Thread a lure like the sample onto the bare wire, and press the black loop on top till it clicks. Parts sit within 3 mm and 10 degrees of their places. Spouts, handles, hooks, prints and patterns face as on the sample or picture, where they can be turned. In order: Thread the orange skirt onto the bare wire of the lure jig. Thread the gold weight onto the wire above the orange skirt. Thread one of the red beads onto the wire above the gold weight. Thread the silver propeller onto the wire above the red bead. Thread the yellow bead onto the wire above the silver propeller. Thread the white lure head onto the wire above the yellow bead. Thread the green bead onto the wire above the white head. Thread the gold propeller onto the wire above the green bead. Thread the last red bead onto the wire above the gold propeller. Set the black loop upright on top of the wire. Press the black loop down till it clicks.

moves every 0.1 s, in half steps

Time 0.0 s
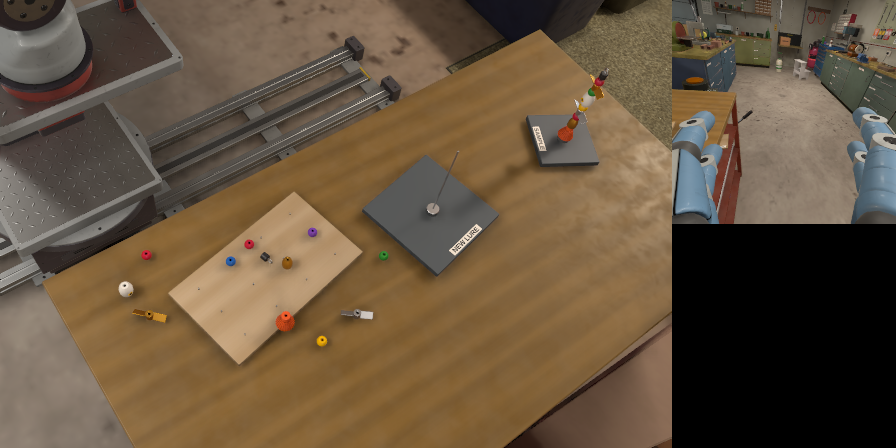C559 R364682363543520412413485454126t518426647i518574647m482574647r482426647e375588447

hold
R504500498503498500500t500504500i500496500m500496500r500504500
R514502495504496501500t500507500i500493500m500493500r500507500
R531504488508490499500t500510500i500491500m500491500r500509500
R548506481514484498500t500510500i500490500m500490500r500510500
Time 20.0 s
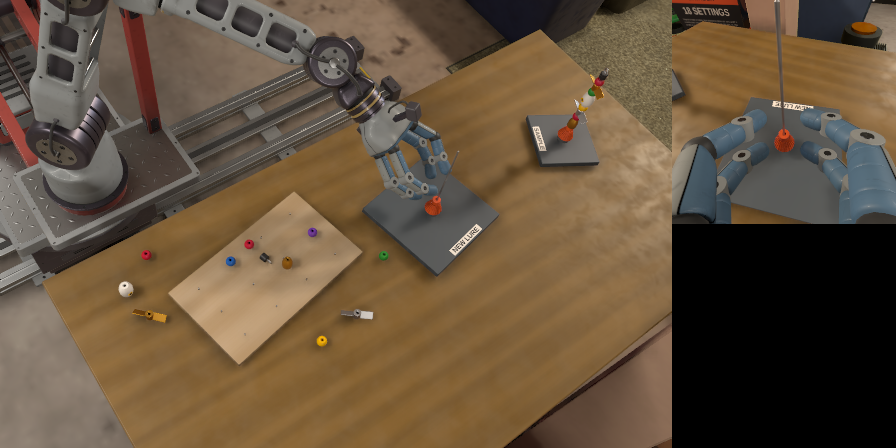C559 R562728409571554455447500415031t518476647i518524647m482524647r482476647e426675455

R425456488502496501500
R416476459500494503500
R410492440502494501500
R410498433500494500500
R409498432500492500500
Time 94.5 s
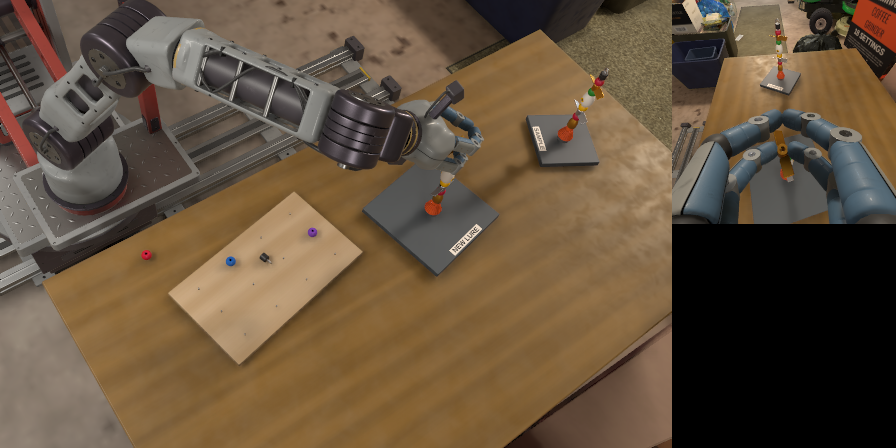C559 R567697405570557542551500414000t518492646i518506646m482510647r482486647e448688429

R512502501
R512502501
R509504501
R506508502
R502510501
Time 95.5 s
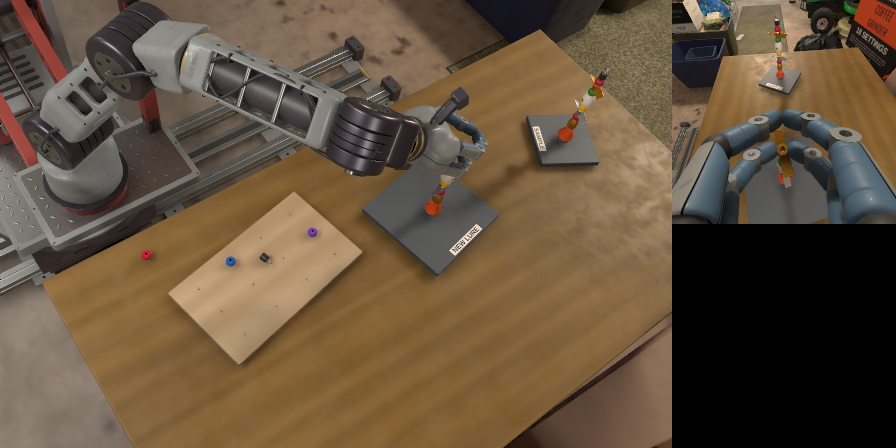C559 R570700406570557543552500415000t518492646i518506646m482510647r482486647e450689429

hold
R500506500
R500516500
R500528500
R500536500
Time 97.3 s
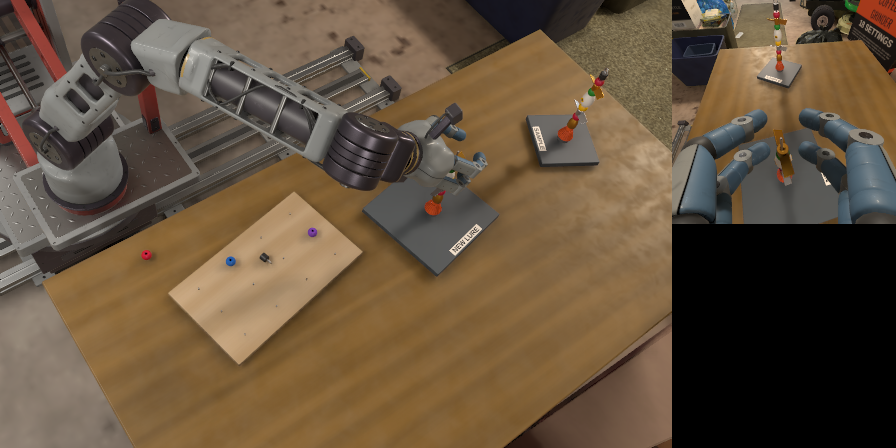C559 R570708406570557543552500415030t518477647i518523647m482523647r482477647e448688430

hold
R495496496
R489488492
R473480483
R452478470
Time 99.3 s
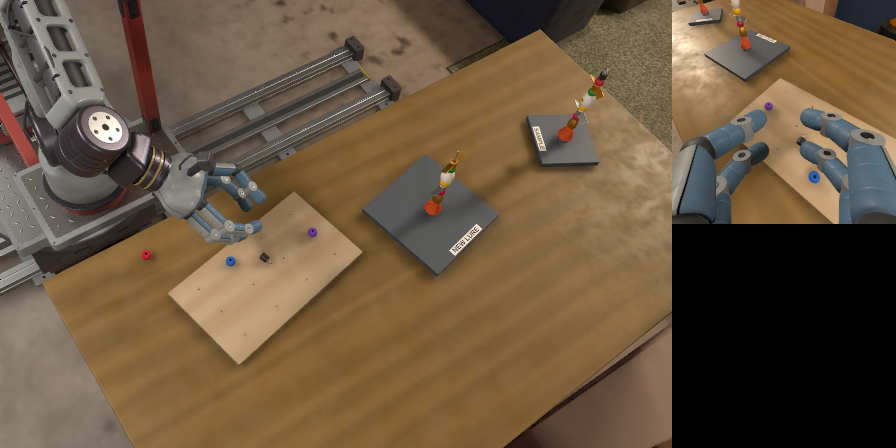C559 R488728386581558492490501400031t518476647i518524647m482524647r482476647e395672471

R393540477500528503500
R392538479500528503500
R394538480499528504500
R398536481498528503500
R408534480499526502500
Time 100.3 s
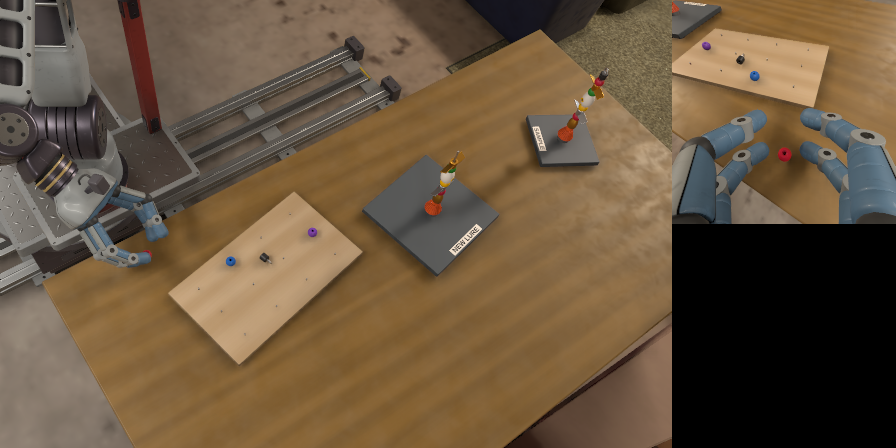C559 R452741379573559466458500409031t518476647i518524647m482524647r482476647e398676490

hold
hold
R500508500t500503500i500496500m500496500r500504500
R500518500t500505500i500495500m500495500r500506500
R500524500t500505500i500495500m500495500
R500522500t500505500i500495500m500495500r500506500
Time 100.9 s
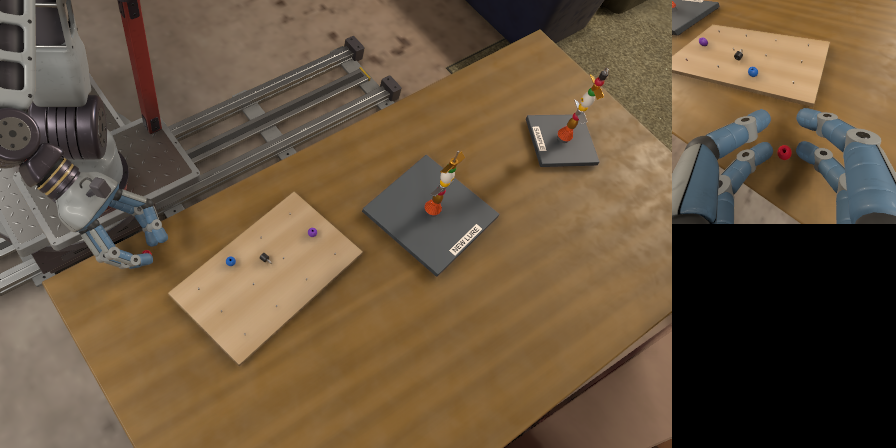C559 R452744379573559466458500409023t518481647i518520647m482519647r482481647e398676489

R500514500t500505500i500495500m500495500r500506500
Rt500505500i500495500m500495500r500506500
Rt500505500i500495500m500495500r500506500
Rt500505500i500494500m500494500r500507499
Rt500505500i500494500m500499500r500502499
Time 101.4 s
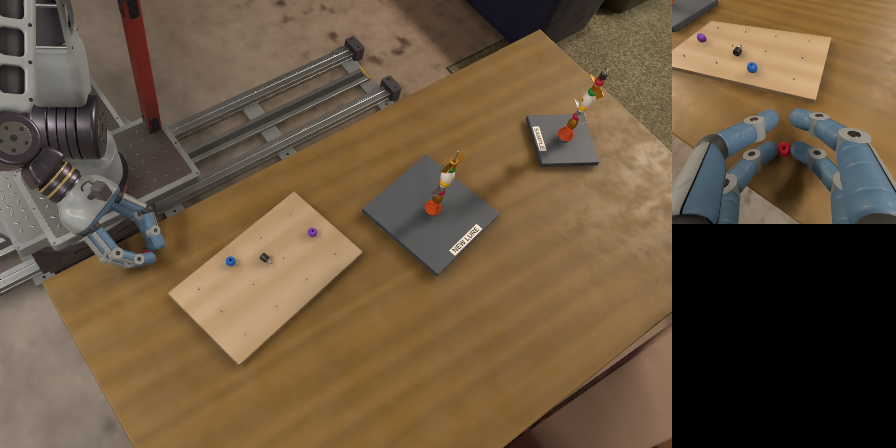C559 R452746379573559466458500409008t518489647i518512647m482514647r482486648e398675488

Rt500505500i500494500
Rt500505500i500494500m500500499
Rt500501500i500498499m500496499r500505499
Rt500503497i500494496m500490496r500510496
Rt500507496i500488494m500484494r500516494
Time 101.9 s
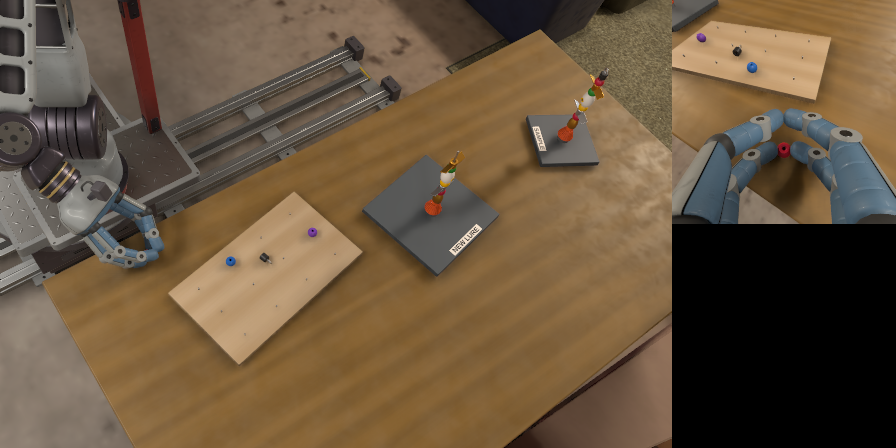C559 R452746379573559466458500409000t518493646i518507646m482513647r482486647e398675488

Rt500510495i500485492m500481492r500520491
Rt500503499i500495498m500491497r500510496
Rt500500499i500498499m500495498r500507497
Ri500499499
Rm500494498r500507498
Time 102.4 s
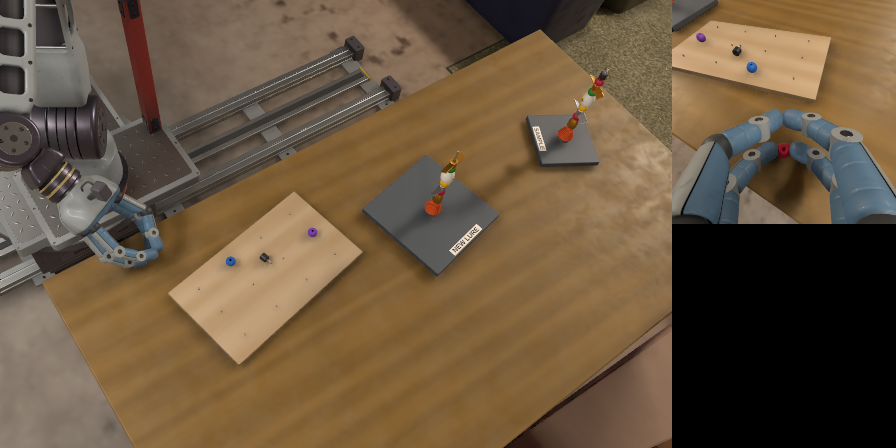C559 R452746379573559466458500409000t518493645i518506645m482513647r482486647e398675488

Rt500501500i500498499
hold
Rt500502500
Ri500497499
hold
R500492500
R502480501
R515460503
R534444507500498500500
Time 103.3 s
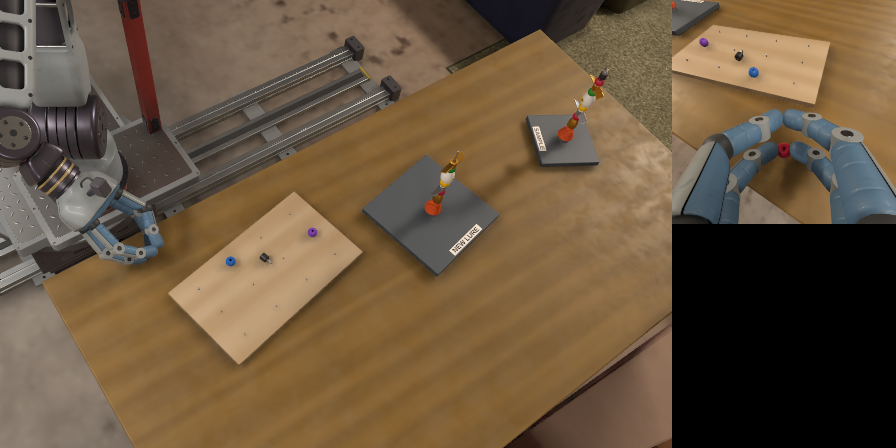C559 R453742379573559466458500409000t518493646i518506646m482513647r482486647e397676489

R563438516
R588442522500496500500
R604446526
R609446527500496500500
R609446527
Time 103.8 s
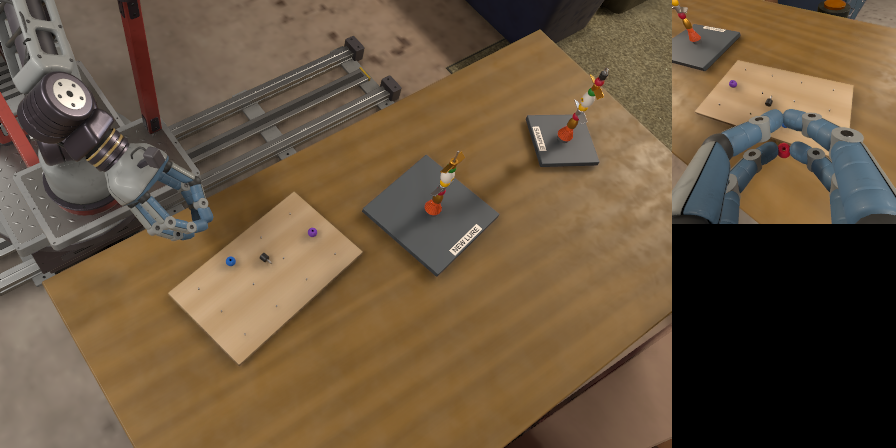C559 R474727384573560468460499408000t518493646i518506646m482513647r482486647e387676488

R609448527501496498500
R609448527
R609448527501496498500
R609446527
R609446527500496500500
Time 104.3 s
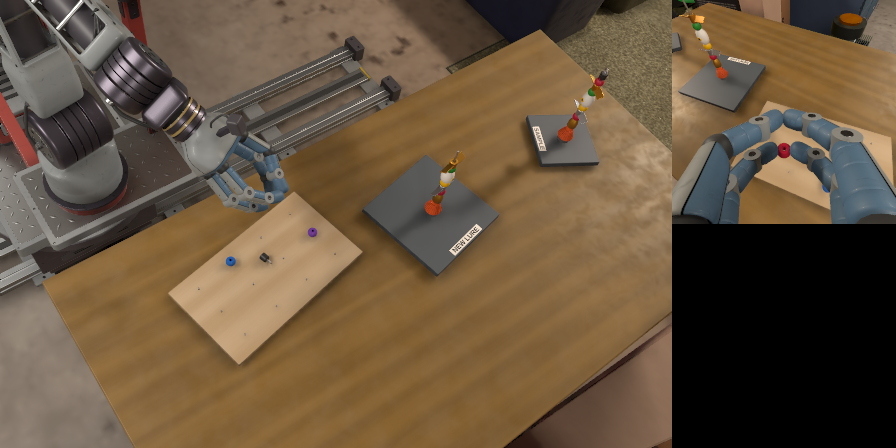C559 R502714390574560470463500407000t518493646i518506646m482513647r482486647e387673473

R609448527
R609448527498496499500
R609448527500496497500
R609450527501496498500
R609456527501496498500
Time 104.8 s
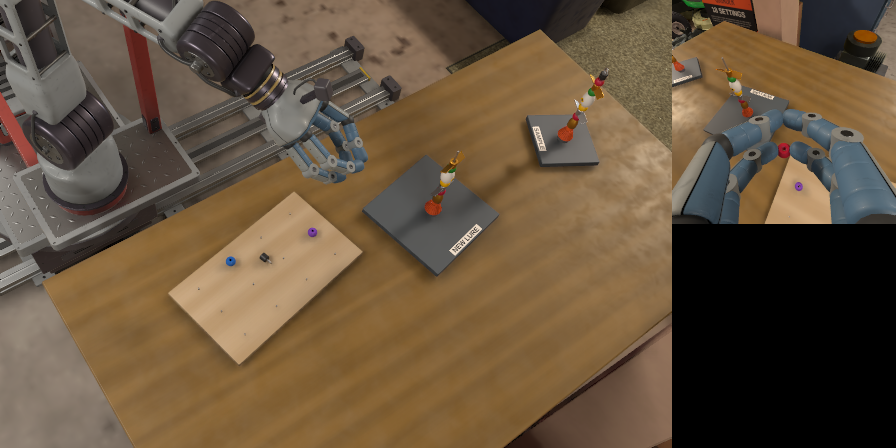C559 R526702395575560471465500406000t518493646i518506646m482513647r482486647e400672460

R612464526
R613476528500496500500
R616486527500496500500
R611496528500496497500
R603502525500496497500
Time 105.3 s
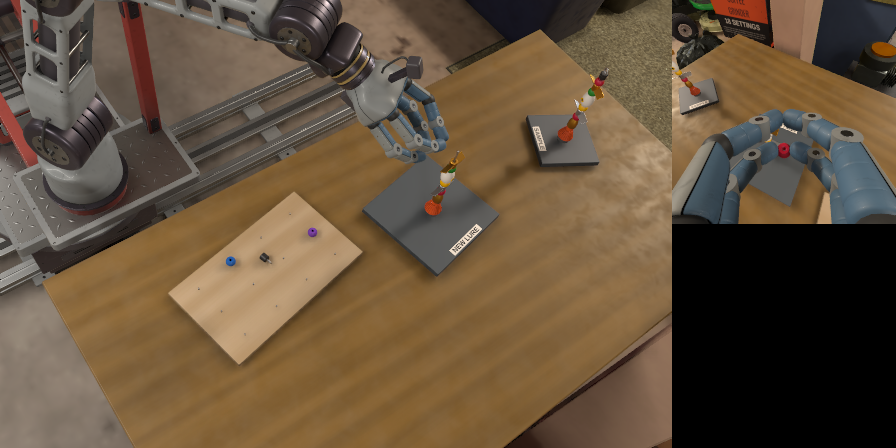C559 R557695402576560474468500405000t518493646i518506646m482513647r482486647e423674452

R579504520
R553504511
R527500507
hold
hold
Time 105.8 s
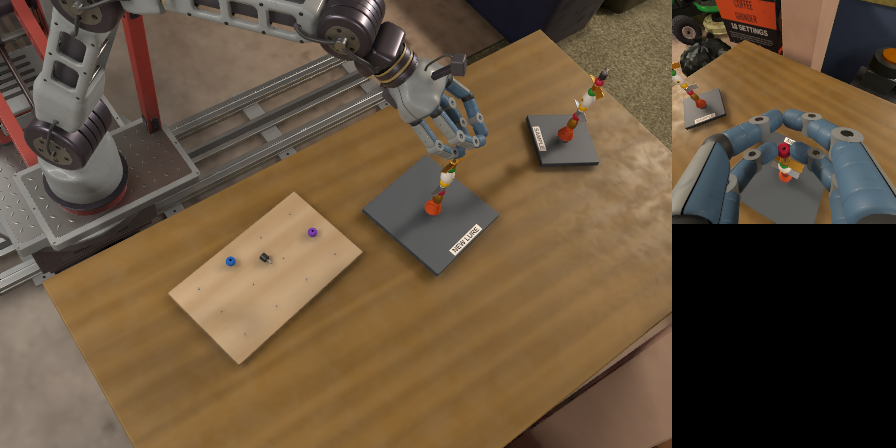C559 R570696405576560475469500405000t518493646i518506646m482513647r482486647e434678449

hold
hold
R500502500
R497506500
R497508500
R497510500
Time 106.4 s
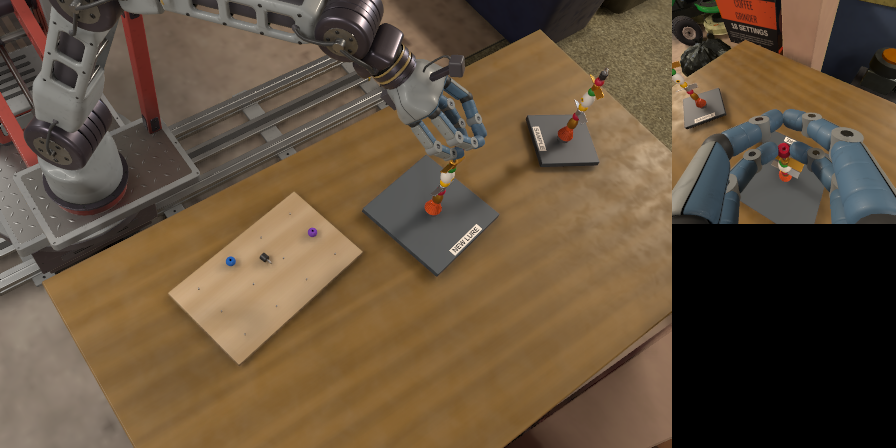C559 R569697405577559475469500405000t518493646i518506646m482513647r482486647e433677450

R500512500
R500512500
R500510500
hold
R500502500
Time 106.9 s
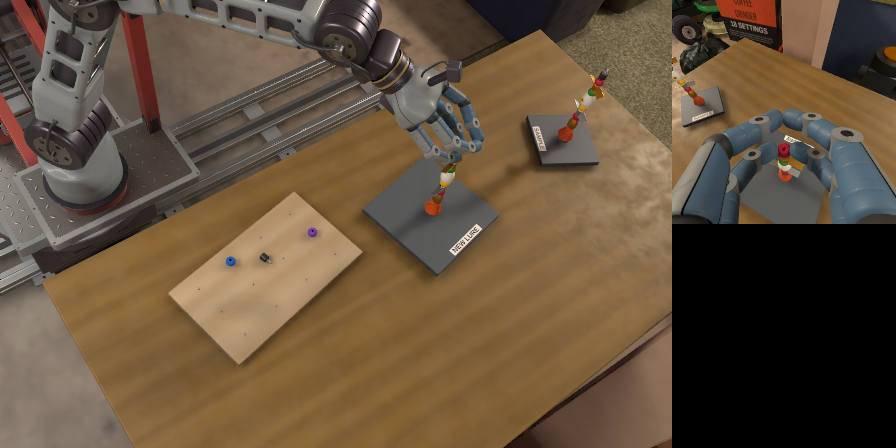C559 R570699405576559475469500405000t518493646i518506646m482513647r482486647e433677450

hold
hold
hold
R500508500
R500518500
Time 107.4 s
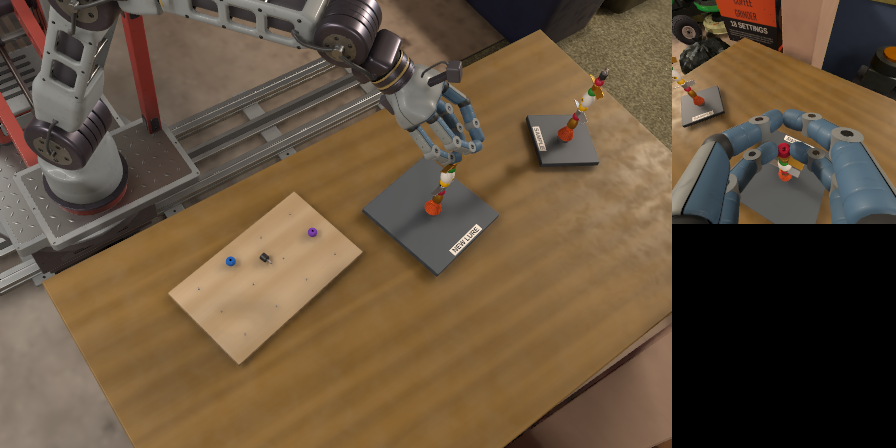C559 R570700405576559475469500405000t518493646i518506646m482513647r482486647e433677450

R500524500
R500520500
R500514500
hold
hold
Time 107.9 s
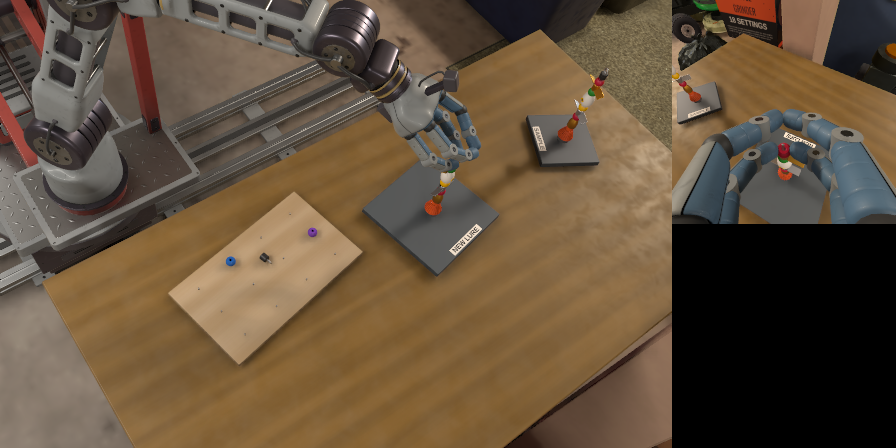C559 R570704405576559475469500405000t518493646i518506646m482513647r482486647e432677450

hold
Rt500500499i500499499m500495498r500506497
Rt500494500i500505500m500500499r500500498
Rt500488501i500513501m500507500r500494499
Rt500487501i500515501m500509500r500492500
Ri500511501
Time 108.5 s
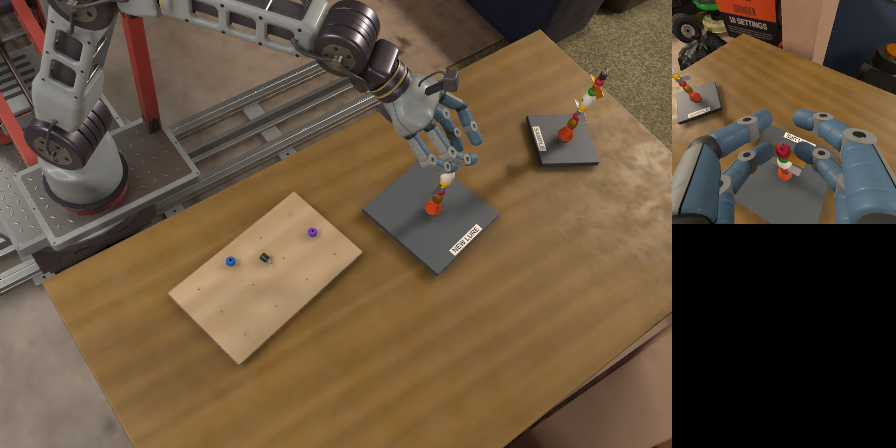C559 R570704405576559475469500405022t518480647i518518646m482519647r482481646e432677450

hold
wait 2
R494496501
R488488503
R469480509
R444478516
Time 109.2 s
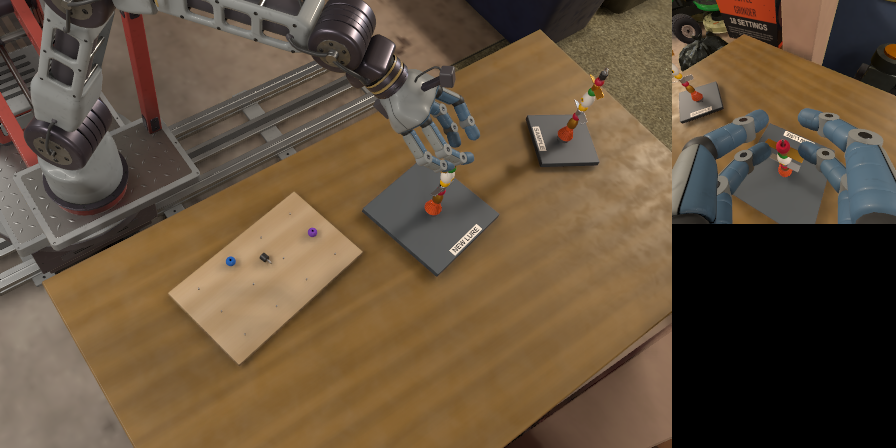C559 R567702406576559475469500405027t518478647i518521647m482522647r482478647e430676451

R424490509503502507500
R417514489510508517500
R419540469516514526500
R420552457518516530500
R422558451518516533500
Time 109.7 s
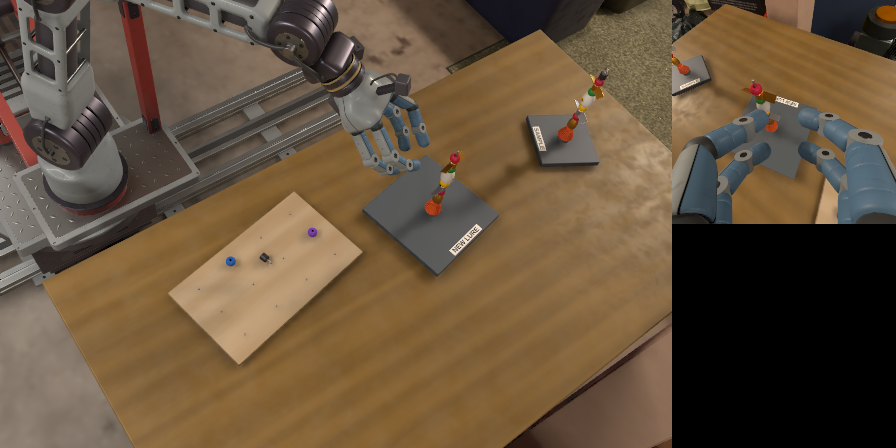C559 R547707402565572475461503408027t518478647i518521647m482522647r482478647e419673453

R422558451518516533500
R424558452517518534500
R424558452517518534500
R423560449517518534500
R423560449518516533500
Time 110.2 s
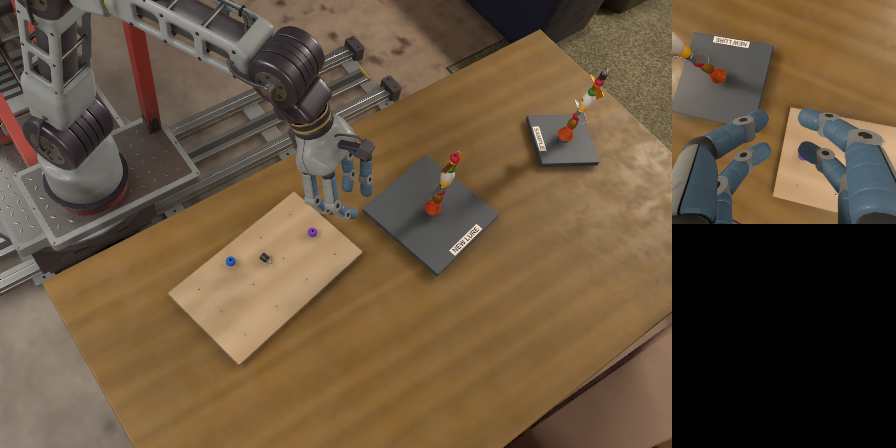C559 R526722391539590480447505415027t518478647i518521647m482522647r482478647e420674449

R423562449518516533500
R422562451518518533500
R424560452518518533500
R430554457515516531500
R444542465512512524500
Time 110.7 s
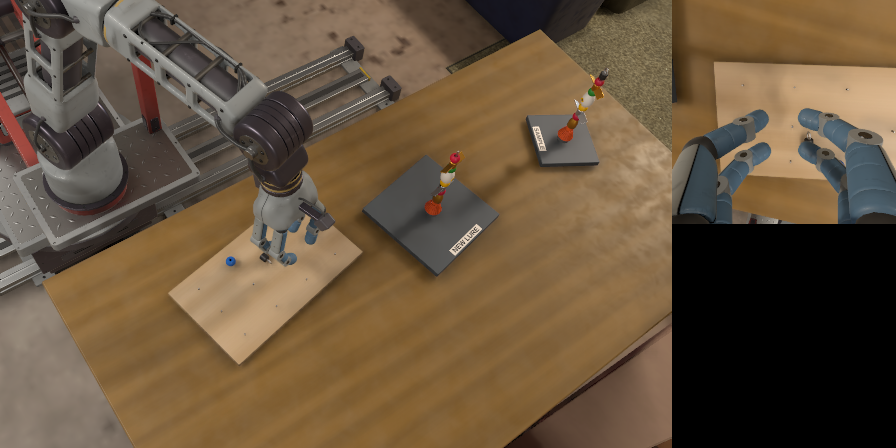C559 R506737379512599492434502425027t518478647i518521647m482522647r482478647e424676442

R462528477508508516500
R479516488506504509500
hold
hold
R500498500
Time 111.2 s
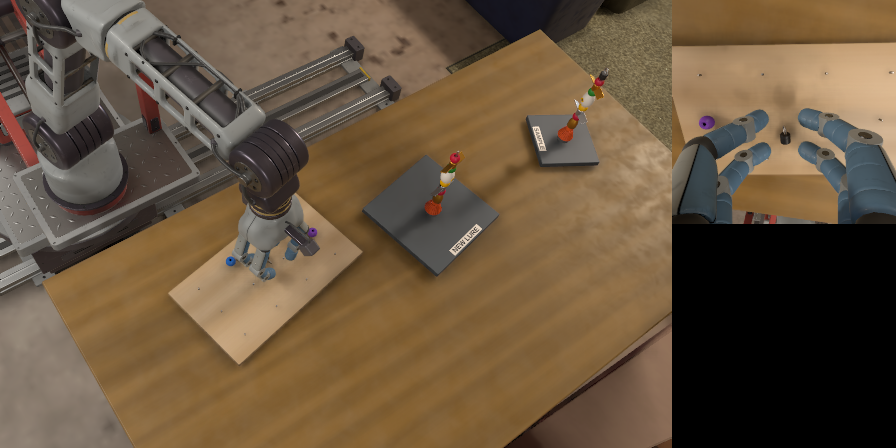C559 R501741376504600497431500427027t518478647i518521647m482522647r482478647e426677439

hold
Rt500502500i500498500m500498500r500502500
R501502498500498500500t500505500i500495500m500495500r500505500
R504506498500494500500t500503499i500495499m500495499r500505499
R504510498500492500500t500501500i500499500m500499500r500501500
R504510498500492500500t500501500i500499500m500499500r500501500
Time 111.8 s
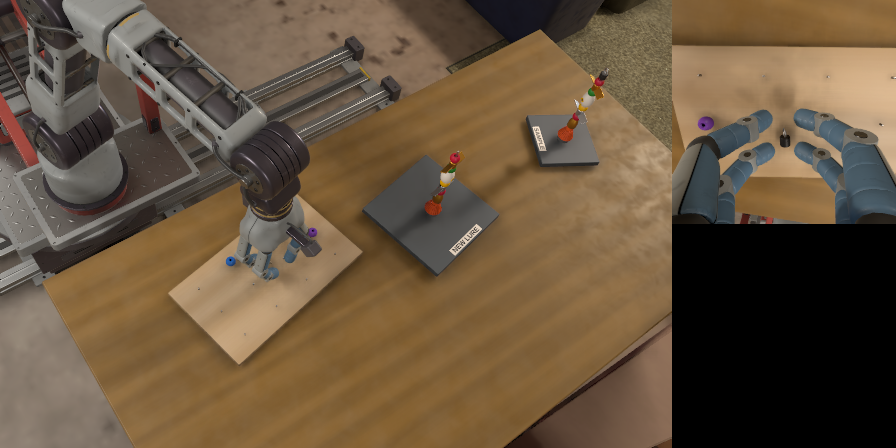C559 R501742376504600497434500425019t518482646i518517646m482518646r482482646e426677439

R502510497500494500500t500505499i500494498m500493498r500507498
R502512497500494500500t500501500i500499500m500499500r500501500
R501512498t500501499i500498499m500497499r500503499
R500512500t500499501i500502501m500502501r500498501
R500512500r500498501
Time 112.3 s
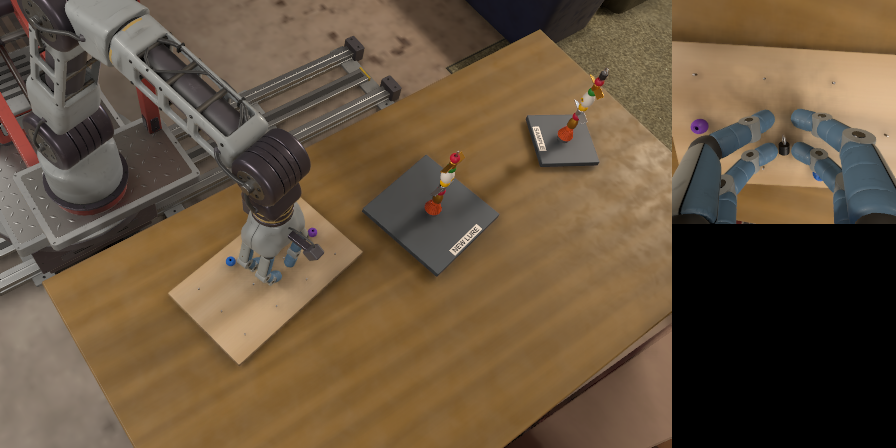C559 R501745376504600497437500422015t518484646i518515645m482515646r482485646e427677438

R500514500i500502501
R500510500
R500500500
Rm500501501
hold
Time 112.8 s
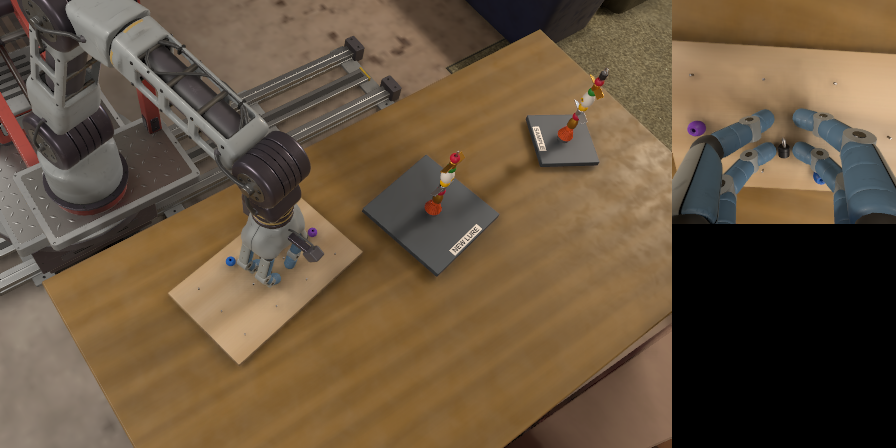C559 R501746376504600497437500422017t518484647i518516646m482516646r482484646e427677438

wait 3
Rt500502500i500499500m500499500r500502500
Rt500505500i500496500m500495500r500505500
Rt500505500
Rt500505500i500495500m500495500r500505500
Rt500505500i500495500m500495500r500505500
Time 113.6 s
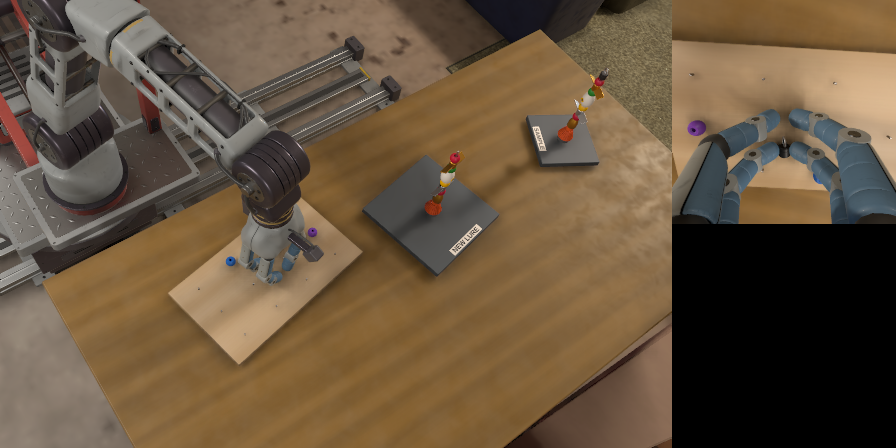C559 R501746376504600497437500422006t518490647i518512646m482513647r482487647e427677438

Rt500505500i500495500m500500499r500501500
Rt500505500i500495500m500500499r500500499
Ri500495500r500500499
Rt500501499i500499499m500498499r500503499
Rt500504498i500494497m500493498r500508498
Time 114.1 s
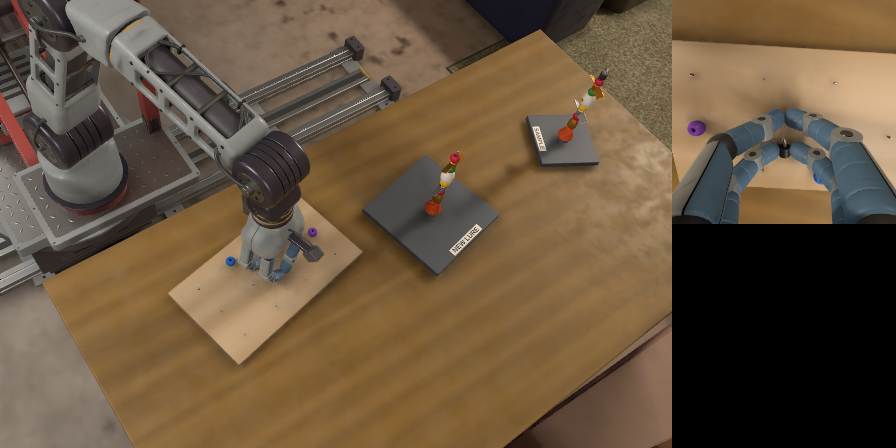C559 R501746376504600497437500422000t518494647i518508647m482513646r482488647e427677438

Rt500503498i500496497m500494498r500507498
Ri500496498
hold
hold
R500490500
R502476501
